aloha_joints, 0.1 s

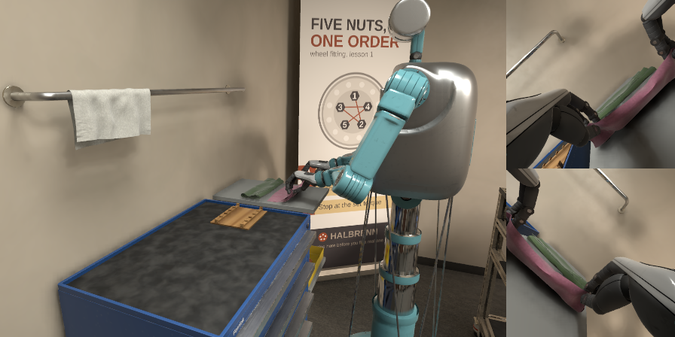R joints 18 42 -67 107 -48 -53 96, 446 -159 1004, 59 7 -80, 80 9 60, 0, tips 17 42 123, 21 53 126, 4 47 124. L joints 22 21 -75 99 -48 -70 89, 435 46 1005, 59 -1 -80, -80 2 -59, 0, tips 17 -43 122, 26 -53 124, 4 -50 123. Torso joints 519. Base. Camera -36 1286 1439, 45 -86 -24, -89 -46 -1
[0.388, 0.366, -1.309, 1.732, -0.843, -1.226, 1.556, 0.00, 0.017, -0.043, 0.122, 0.026, -0.053, 0.124, 0.004, -0.050, 0.123, 0.322, 0.727, -1.177, 1.862, -0.833, -0.923, 1.668, 0.00, 0.017, 0.042, 0.123, 0.021, 0.053, 0.126, 0.004, 0.047, 0.124, 0.519, 0.000, 0.000, 0.000]

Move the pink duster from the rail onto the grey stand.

[0.357, 0.362, -1.329, 1.708, -0.916, -1.229, 1.603, 0.01, 0.019, -0.063, 0.112, 0.020, -0.038, 0.117, 0.004, -0.046, 0.121, 0.275, 0.720, -1.179, 1.837, -0.948, -0.925, 1.741, 0.00, 0.019, 0.065, 0.112, 0.019, 0.033, 0.117, 0.004, 0.041, 0.120, 0.519, 0.000, 0.000, 0.000]
